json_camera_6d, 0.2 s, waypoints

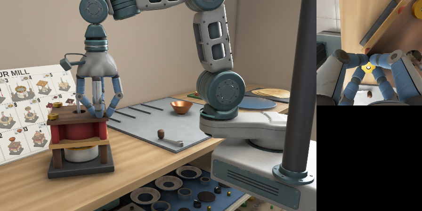R -160 12 789, 0 96 26, -11 -26 96, 16, tips 0 -15 157, 14 0 157, 0 20 159, -23 0 160. Base. Camera 397, 0 -97 -26
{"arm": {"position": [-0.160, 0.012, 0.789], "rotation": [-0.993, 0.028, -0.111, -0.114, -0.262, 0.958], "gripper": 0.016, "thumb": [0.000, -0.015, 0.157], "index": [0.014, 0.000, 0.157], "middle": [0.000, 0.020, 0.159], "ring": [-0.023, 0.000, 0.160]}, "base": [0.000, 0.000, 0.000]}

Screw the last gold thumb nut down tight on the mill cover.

{"arm": {"position": [-0.160, 0.012, 0.789], "rotation": [-0.992, 0.034, -0.120, -0.125, -0.265, 0.956], "gripper": 0.001, "thumb": [-0.001, 0.004, 0.146], "index": [-0.014, 0.002, 0.138], "middle": [-0.004, -0.018, 0.134], "ring": [0.019, 0.002, 0.132]}, "base": [0.000, 0.000, 0.000]}
